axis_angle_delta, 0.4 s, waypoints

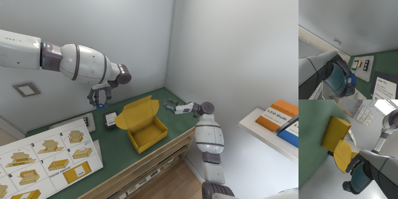R 680 -250 1061, 86 51 1, -51 86 7, 32, tips 21 31 153, 30 84 154, 6 84 154. L 676 207 1116, -27 31 -91, -34 -92 -21, 39, tips 21 -20 154, 30 -76 157, 6 -83 154. Base. Camera 151 -16 1530, 77 -14 -62, -18 -98 0

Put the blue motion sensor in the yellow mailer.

right position: 0.0 0.0 0.1; rotation: -0.85 -0.26 0.47 0.1; gripper: 3.2; thumb: 0.0 0.0 0.0; index: 0.0 0.0 0.0
left position: -8.4 -5.0 1.5; rotation: -0.52 -0.08 -0.85 11.4; gripper: 2.4; thumb: 0.2 -1.5 -0.2; index: -0.1 1.2 -0.3; middle: 0.0 0.0 0.0
base: 0.0 0.0 0.0
